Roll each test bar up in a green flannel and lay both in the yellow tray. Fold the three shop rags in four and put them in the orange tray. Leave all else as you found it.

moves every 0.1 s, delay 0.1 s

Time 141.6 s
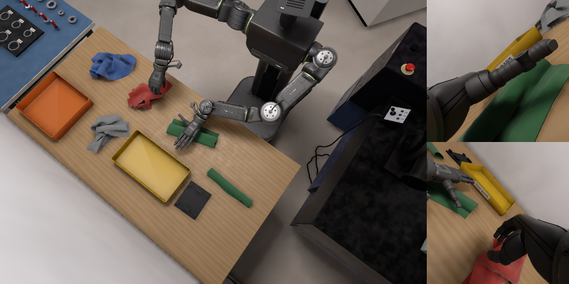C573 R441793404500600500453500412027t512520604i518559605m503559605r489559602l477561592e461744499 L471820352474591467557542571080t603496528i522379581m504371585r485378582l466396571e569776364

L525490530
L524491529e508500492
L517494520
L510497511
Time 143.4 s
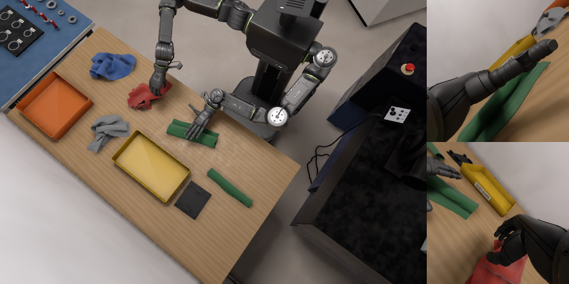C573 R443794401500600500454500411043t512512604i518567605m503567605r489567602l476570592e460742496 L486816359474591467557542571080t603496528i522379581m504371585r485378582l466396571e578769353

R518503479500496500500 L547497477e536481473
R517503480500496500500l500506498 L546497478e539487476
R517502480500497500500l500502499 L546497478e542489478
R517502479499497500500l500501500 L546498478e543491481
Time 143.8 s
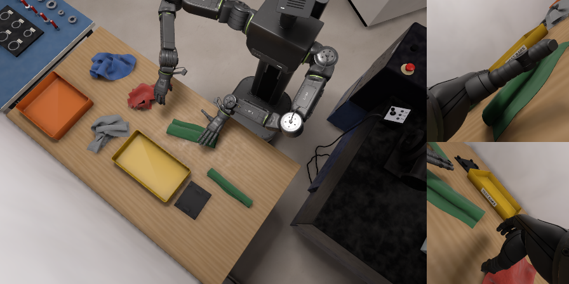C573 R448795394500600500458500409067t512499605i518579605m503579605r489579603l477579590e459740490 L499815352474591467556542571080t603496528i522379581m504371585r485378582l466396571e588764346

R520504475499497500500l500501500 L543499478500503499500e546492483
R522506471499497500500 L539500478500506499500e546492486
R524507468500497500500 L535501478500508499500e547491488
R525507466500497500500 L534501479500509500500e547490491
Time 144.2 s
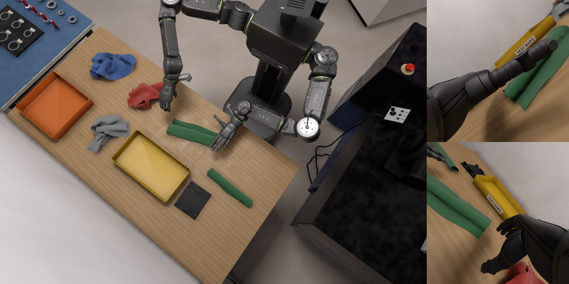C573 R454796386500600500461500408068t512498604i518579605m503579605r489580602l477581590e457737481 L514815345473591468559542569080t603496528i522379581m504371585r485378582l466396571e603761340

R525507466 L534501479500509500500
R525507467499498500500 L534500479500510500500
R525508468499498500500 L534500479501509500500
R525507467499497500500 L533500479501509500500
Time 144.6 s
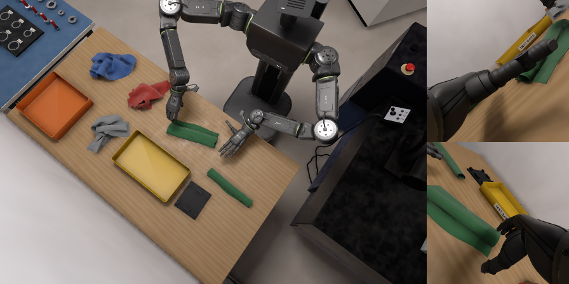C573 R463800372500600500464500407068t512498604i518579605m503580605r489580602l477580590e458735464 L527815336469591471567542561080t603496528i522379581m504371585r485378582l466396571e624757338

R524507467 L533501480501509500500e544490504
R524508467500498500500 L533501480500510500500
R524507467500497501500e511499459 L533500479500509500500
R523507469 L532501480500509500500
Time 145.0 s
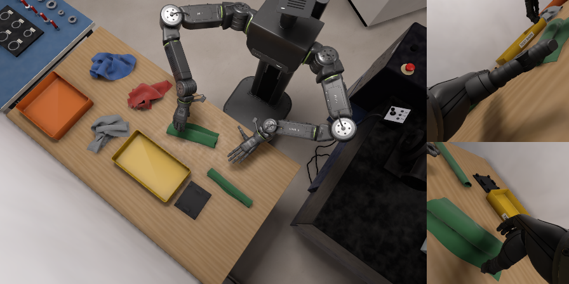C573 R472803360500600501467501406068t512498604i518579605m503580605r489580602l477580590e460735451 L538816329466591476574541553080t603496528i522379581m504371585r485378582l466396571e640754340

R517508478 L522500486
R509508489499499500500 L512500494
R503509497
R501509500
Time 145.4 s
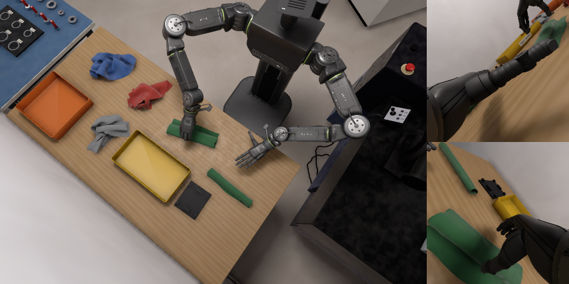C573 R477805353500600501469500405068t512498604i518579605m503580605r489580602l477580590e463736444 L545816324465591478577542548080t603496528i522379581m504371585r485378582l466396571e647754342

R501509501
R502509501
hold
hold
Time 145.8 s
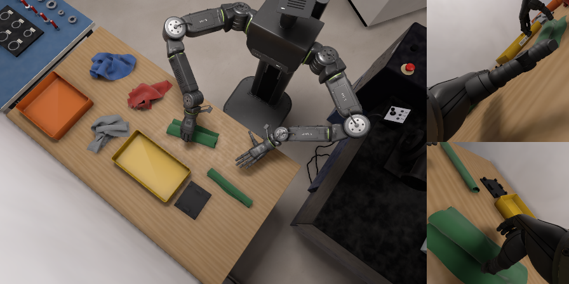C573 R477809353500600500469500405068t512498604i518579605m503580605r489580602l477580590e463738443 L545816325465591478577541548080t603496528i522379581m504371585r485378582l466396571e647754342

R500500501
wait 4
R500499502 L499500501
R499499502
hold
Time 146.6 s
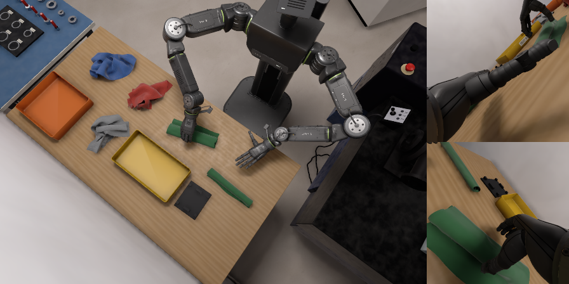C573 R477809353500600500469500405068t512498604i518579605m503580605r489580602l477580590e462738443 L545816325465591478577541548080t603496528i522379581m504371585r485378582l466396571e646754342

R500500501
hold
hold
R500504501
R500510501
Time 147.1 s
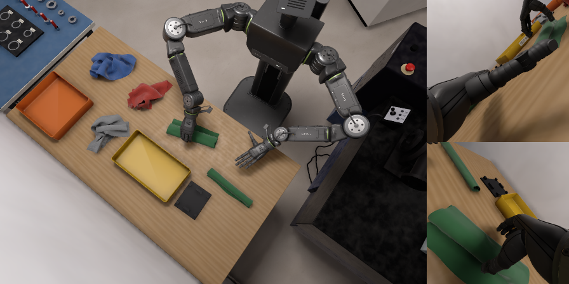C573 R477809353500600500469500405068t512498604i518579605m503580605r489580602l477580590e462738443 L545816325465591478577541548080t603496528i522379581m504371585r485378582l466396571e646754342

R500514500
R500515500
R500514500
R500514500
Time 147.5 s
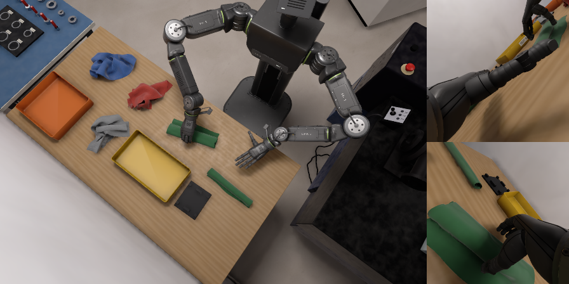C573 R477813353500600500469500405068t512498604i518579605m503580605r489580602l477580590e463740442 L545816325465591478577541548080t603496528i522379581m504371585r485378582l466396571e646754342

R500510501
hold
hold
hold
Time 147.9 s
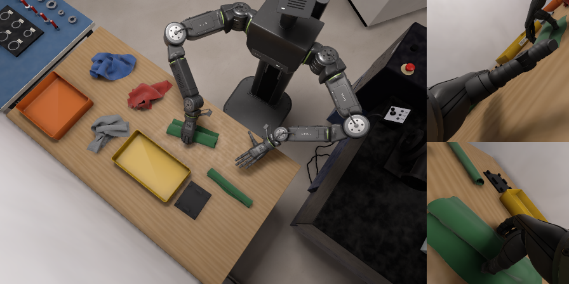C573 R477817353500600500469500405068t512498604i518579605m503580605r489580602l477580590e463743441 L545816325465591478577541548080t603496528i522379581m504371585r485378582l466396571e646754342

hold
Rt500505500i500494500m500495500r500496500l500496502
hold
Rt500505500i500494500m500495500r500496500l500496502
Rt500505500i500494500m500495500r500496500l500496501
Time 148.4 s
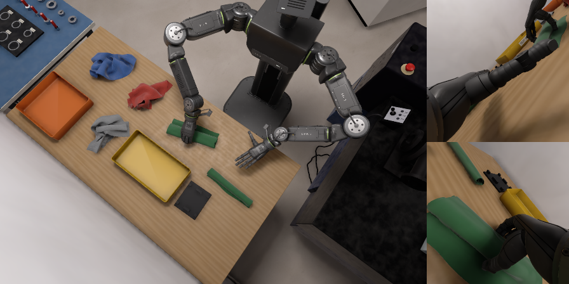C573 R477817353500600500469500405059t512503604i518574605m503575605r489576602l477577591e463743441 L545816325465591478577541548080t603496528i522379581m504371585r485378582l466396571e646754342

Rt500505500i500494500m500495500r500496500l500495501
Rt500505500i500494500m500495500r500496500l500496500
Rt500505500i500495500m500495500r500495500l499499499
Rt500504500i500495500m500495500r500495500l499502499
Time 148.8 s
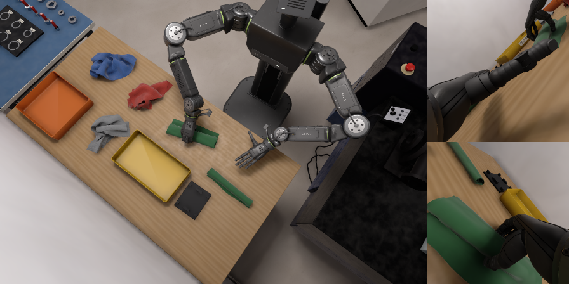C573 R477817353500600500469500405048t512508604i518567605m503570605r489572602l478569593e463743441 L545816325465591478577541548080t603496528i522379581m504371585r485378582l466396571e646754342

Rt500504500i500495500m500495500r500495500l499503498
Rt500504500i500495500m500495500r500495500l499503498
Rt500504500i500496500m500495500r500495500l499503498
Rt500505500i500496500m500496500r500494500l499507498
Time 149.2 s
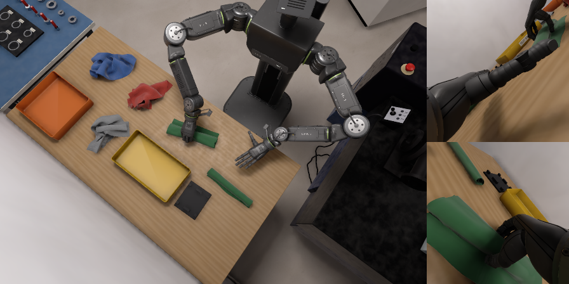C573 R477817353500600500469500405037t512512605i518561605m503563605r489565602l478568593e463743441 L545816325465591478577541548080t603496528i522379581m504371585r485378582l466396571e646754342

Rt500505500i500496500m500496500r500494500
Rt500505500i500496500m500496500r500494500
Rt500505500i500496500m500496500r500494500
Rt500506500i500496500m500496500r500494500
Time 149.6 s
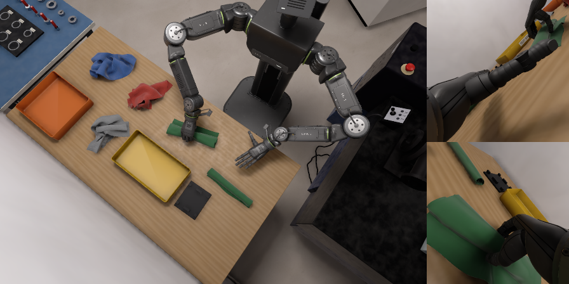C573 R477817353500600500469500405029t512515605i517556605m503558605r489557603l477572593e463743441 L545816325465591478577541548080t603496528i522379581m504371585r485378582l466396571e646754342

Ri500496500m500496500r500494500
Rt500507499i500495500m500495500r500494499
Rt500503499i500495500m500495500r500493499
Ri500494500m500495500r500493499
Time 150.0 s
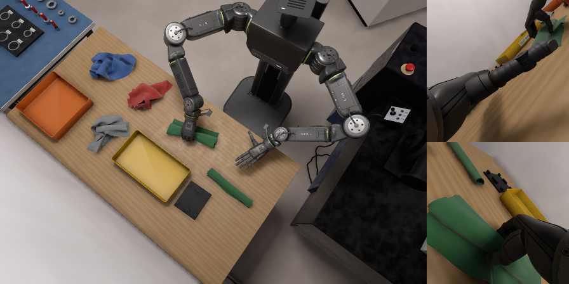C573 R477817353500600500469500405026t512515605i518553606m503554606r489553603l477572593e463743441 L545816325465591478577541548080t603496528i522379581m504371585r485378582l466396571e646754342

Ri500494500m500494500r500493499
Rt500503500i500493500m500494500r500493499
Rt500503500i500492499m500493499r500493499
Ri500490498m500493499r501493499
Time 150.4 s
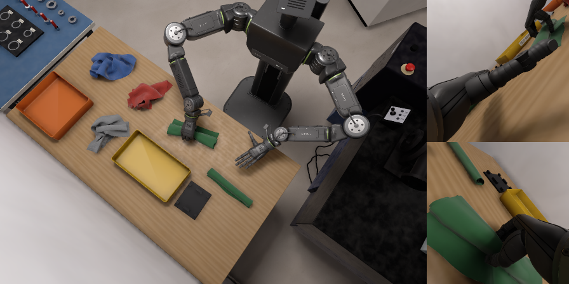C573 R477817353500600500469500405025t513511605i518549607m503549606r489548603l477572593e463743441 L545816325465591478577541548080t603496528i522379581m504371585r485378582l466396571e646754342

Rm500493499r501493499
Rt500505500i500496499m500493499r501493499
Rm500492499r500493499
Ri499496498m500496498
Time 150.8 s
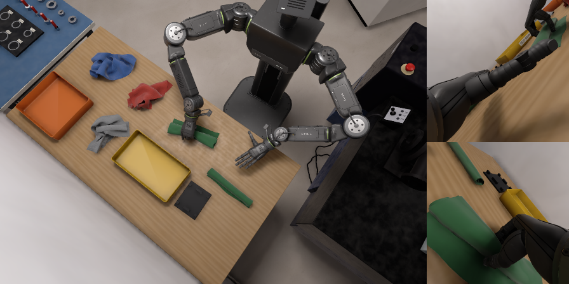C573 R477817353500600500469500405025t513507605i518546606m503545607r489543604l476573592e463743441 L545816325465591478577541548080t603496528i522379581m504371585r485378582l466396571e646754342

Rt500523496i498488496m501494496
Rt502538490i498481492m501491494l501501500
Rt503547483i498476488m502488493r502492496l501500500
Rt503547483i498475487m502487493
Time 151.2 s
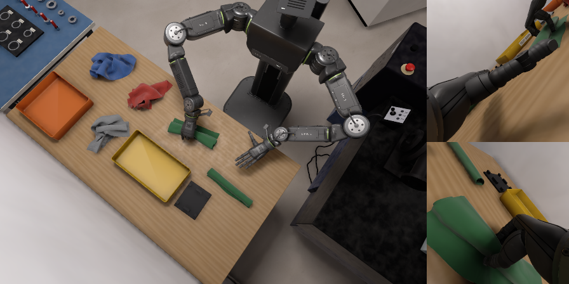C573 R477817353500600500469500405023t514509605i517545606m502544606r488542604l476573592e463743441 L545816325465591478577541548080t603496528i522379581m504371585r485378582l466396571e646754342

Rt503547482m503486493
Rt503548482i497474486m504485493
Rt503550480i496473485m503484492
hold
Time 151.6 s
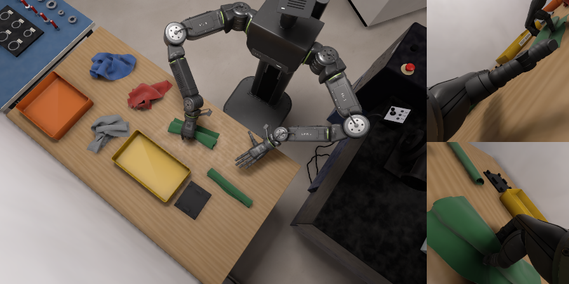C573 R477817353500600500469500405022t515509605i518544606m503543607r489542603l476573592e463743441 L545816325465591478577541548080t603496528i522379581m504371585r485378582l466396571e646754342

hold
hold
hold
hold
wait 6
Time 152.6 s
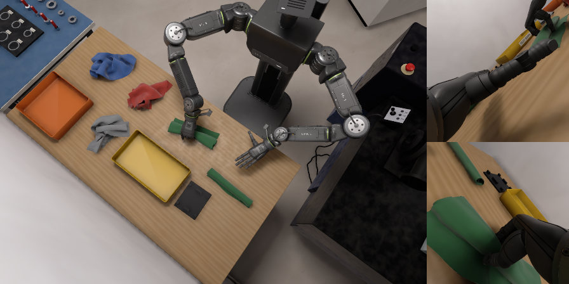C573 R477817353500600500469500405022t515508605i519544606m503543607r489541603l476573592e463743441 L545816325465591478577541548080t603496528i522379581m504371585r485378582l466396571e646754342

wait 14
Rt502545484i496476488m502487493r501495497l501501500
Rt500532494i499495498m500503499r498510501l501503499
Rt498504500i501524502m500527501r499530502l501504499
Rt498489500i500534500m500536499r500536500l501504499
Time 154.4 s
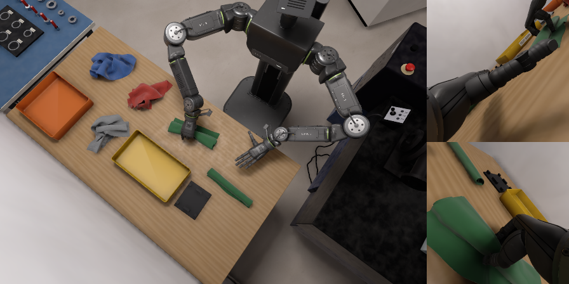C573 R477818353500600500469500405023t515511605i519547607m502546607r488546604l476575592e463743441 L545816325465591478577541548080t603496528i522379581m504371585r485378582l466396571e646754342

Rt498482499i498528498m500532497r501526498l501504499
Ri498519497m502518497r502514497
Rt500495499i499507498m501506499r501507498l500504498
Rm501500500r501504499l500503499
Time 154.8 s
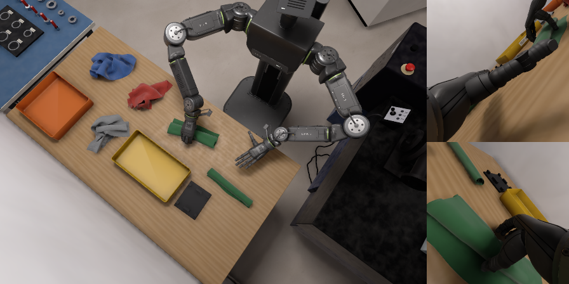C573 R477817353500600500469500405068t512499605i517578606m503581605r488577603l477578590e463743441 L545816325465591478577541548080t603496528i522379581m504371585r485378582l466396571e646754342

hold
R501498501
hold
R500498501
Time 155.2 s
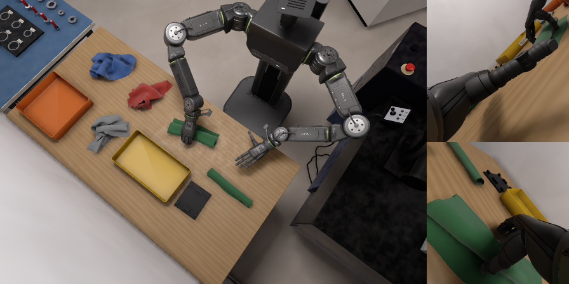C573 R477817353500600500469500405070t513498604i517581605m504581605r489581602l477581589e463743441 L545816325465591478577541548080t603496528i522379581m504371585r485378582l466396571e646754342

R500498501
hold
hold
hold
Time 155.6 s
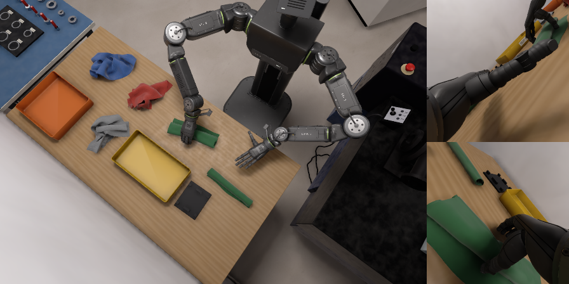C573 R477817353500600500469500405070t513498604i517581605m504581605r489581602l477581589e463742441 L545816325465591478577541548080t603496528i522379581m504371585r485378582l466396571e646754342

R500490501
R500481501
R501474501
R501474501
R500482501
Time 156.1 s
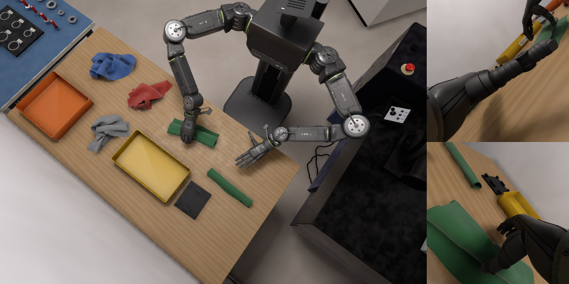C573 R477811353500600500469500405070t513498604i517581605m504581605r489581602l477581589e462739443 L545816325465591478577541548080t603496528i522379581m504371585r485378582l466396571e646754342

R500490501
hold
hold
hold
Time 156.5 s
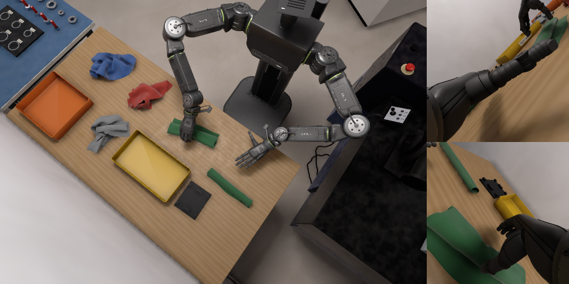C573 R477807353500600500469500405070t513498604i517581605m504581605r489581602l477581589e462738443 L545816325465591478577541548080t603496528i522379581m504371585r485378582l466396571e646754342

R495499506498501500500t500503500i500497500m500497500r500497500l500498501 L492498517502497498500
R490499512497502501500t500505500i500495500m500495500r500495500l500496502e495499514 L484496534503493496500
R485498517496502501500t500505500i500495500m500495500r500495500e494498518 L478495546504490495500
R483498518496502502500t500505500i500495500m500495500r500495500l500496502e493500520 L476495550504489495500e450500489
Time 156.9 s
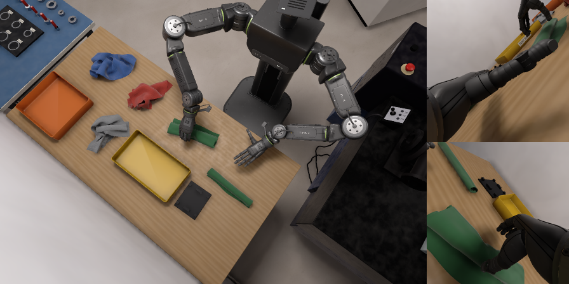C573 R475807355499600498468498405063t513501604i517577605m504577605r489578602l476578590e461737447 L541815331468592479576538553080t603496528i522379581m504371585r485378582l466396571e639753340

R484498518496502502500t500505500i500495500m500495500r500495500l500496501 L476496550505488494500e443500492
R485498517496503502500t500505500i500495500m500495500r500495500l500495501 L476496549505488494500e440502495
R485498517496503501500t500505500i500495500m500495500r500495500l500496500 L477496549505489494500e436502500
R485498518496502501500t500505500i500495500m500495500r500495500l500499499 L476496550505489494500e428490505
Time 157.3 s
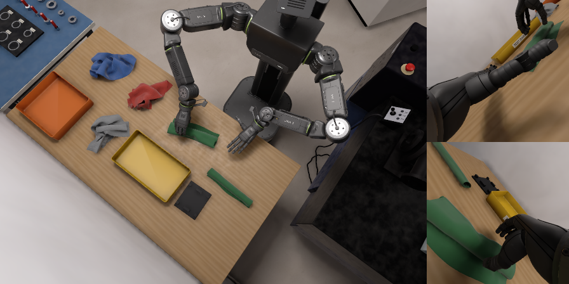C573 R469806360497600493465492407052t513507604i517571605m504571605r489572602l477571593e459738455 L533814348477595480569530566080t603496528i522379581m504371585r485378582l466396571e619754337

R485498518496502502500t500504500i500495500m500495500r500495500l500501499 L476496550505490494500e413457516
R486498517496502502500t500504500i500495500m500495500r500495500l499502498 L476496547504489495500e409438527
R490501513497502501500t500504500i500495500m500495500r500495500l499503498 L478499535502490496500e422446533
R495502510t500504500i500495500m500495500r500495500 L479503523500491498500e441468532
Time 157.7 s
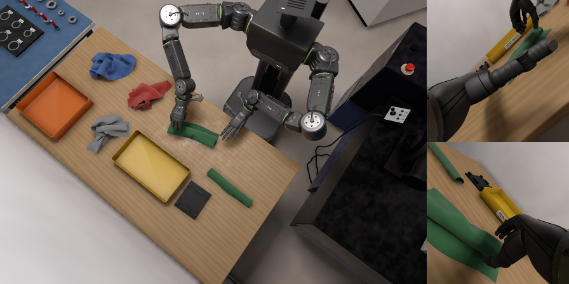C573 R463806366495599488463487408041t513512604i517565605m504565605r490566602l477569593e457740463 L524813365485598484562522576080t603497528i522379581m504371585r485378582l466397572e590739344

R499504506t500504500i500495500m500495500r500495500l500498499 L479506516500492499500e455485528
R500505505t500504500i500495500m500495500r500495500l500495500 L478508513500493500500e462495525
R501505505t500504500i500495500m500495500r500495500l500494500 L477508513500493500500e466498524
R500505505t500504500i500495500m500495500r500495500l500494500 L477508513500493500500e469501524
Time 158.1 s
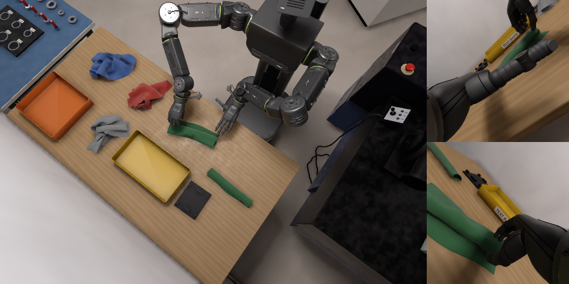C573 R462808368495599487462486408030t513517605i517559605m504559605r490559602l477566592e457741465 L516816371488598483554521581080t603497528i522379581m504371585r485378582l466396571e576735354

R500504505t500504500i500495500m500495500r500495500l500495500 L478508514500493500500e471501525
R501504505t500504500i500495500m500495500r500495500l500495500 L479508513500494500500e474505523
R501508504t500504500i500495500m500495500r500495500l500495500 L486510509500496500500e482507516
R501512502t499505500i500495500m500495500r500495500l500495500 L493512504e490513507
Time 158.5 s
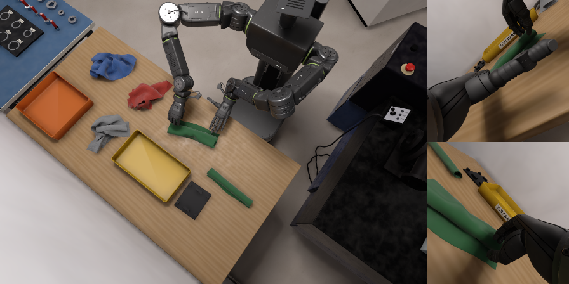C573 R462809370495599487462486408020t513521605i517554605m504554605r490554602l477561592e457742466 L509819375490598482548520585080t603497528i522379581m504371585r485378582l466396571e568735360

R501515501t499505500i500495500m500495500r500495500l500495500 L499515501e496514501
R502516500t500505500i500495500m500495500r500495500l500495500 L501516500500500501500
R502516500t500505500i500495500m500495500r500495500l500495500 L501516500
R501515501t500505500i500494500m500495500r500495500l500495500 L501515501
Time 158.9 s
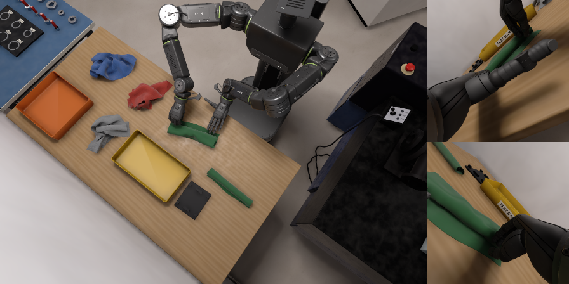C573 R462815370495599487462486408007t513527605i517547606m504547605r490547602l476554592e456745465 L507824376491598482546520586080t603496528i522379581m504371585r485378582l466396571e565741362

R501510501t500505500i500494499m500495500r500495500l500495500 L502510501
Rt500505500i500494499m500495500r500494500l500495500
Rt500504500i500495499m500495500r500495500l501495500
Rt500505500l501495500
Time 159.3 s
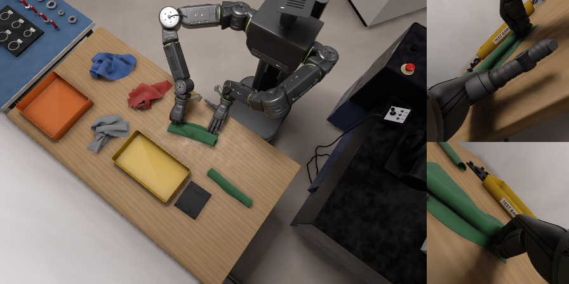C573 R462818371495599487462486408000t512533605i518542605m504541606r489541603l476547592e456746465 L507828376490598482546521586080t603496528i522379581m504371585r485378582l466396571e565743362

Rt500506500l500495500 L500500499
Rt501507499l500495500
Rt501509498i500498500m500498499
R502503503t503521491i499490496m500493497 L502500503
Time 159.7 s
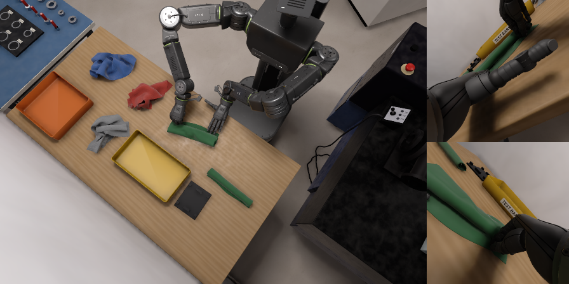C573 R462818370495599487462486408000t512534606i518542605m504539606r489538602l476541592e456746464 L507828376490598482546521586080t603496528i522379581m504371585r485378582l466396571e565743362

R504502506t505534481i498482491m501489494 L504500507e496497505
R505502509t506539475i497478488m502488492 L505500510e493493509
R505501512 L506499511e493493509
R506501513t507533478 L506499512e492493511
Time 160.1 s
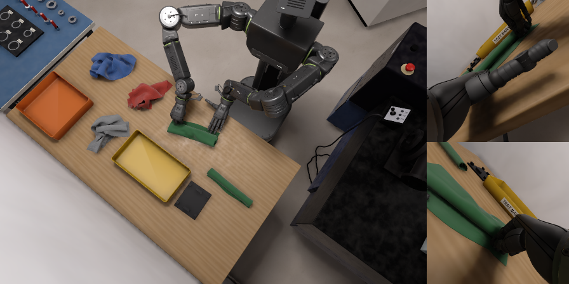C573 R463818372495599487462486408000t511542603i518540605m503538605r489538602l477540592e456747466 L508828377490598482546521586080t603496528i522379581m504370585r485378582l466396571e563742363

R506501512 L506499511e493493510
R506501512t507531479 L505499511e493494510
R506501512 L506499511e493496510
R506501512i497479488 L506500512e493496510
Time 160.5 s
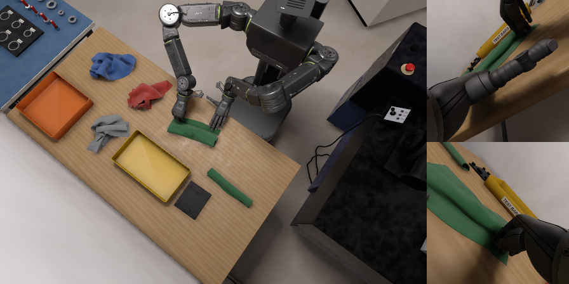C573 R464818376495599487462486408000t511544602i518541605m503538605r489538602l477540592e456747470 L510828381490598482546521586080t603496528i522379581m504371585r485378582l466396571e561739367

R506501512500500500500 L506500511e493495511
R506501512 L505500511e493495511
R506501512 L505499511e494495510
R505501509 L504499508e496497507
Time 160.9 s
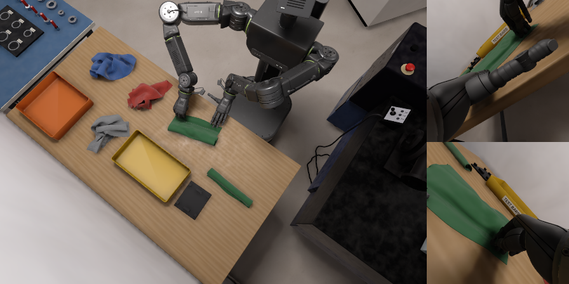C573 R466818380494599487463486408000t512545602i518541605m503538605r489538602l477540592e456748474 L511828386490598482546521586080t603496528i522379581m504371585r485378582l466396571e558737371

hold
Rm502489494
hold
hold
hold
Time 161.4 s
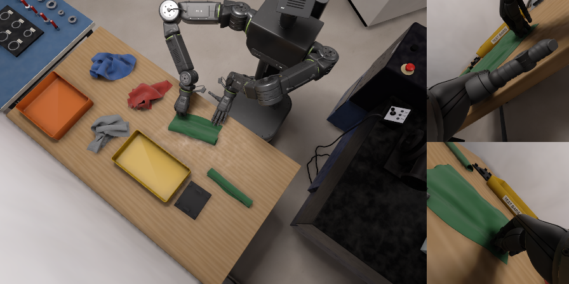C573 R467818382495599487463486408000t511545602i518541605m503538605r489538602l477540592e456748475 L512828387490598482546521586080t603496528i522379581m504371585r485378582l466396571e558737372

hold
hold
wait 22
L502500501
R503501505 L503500504
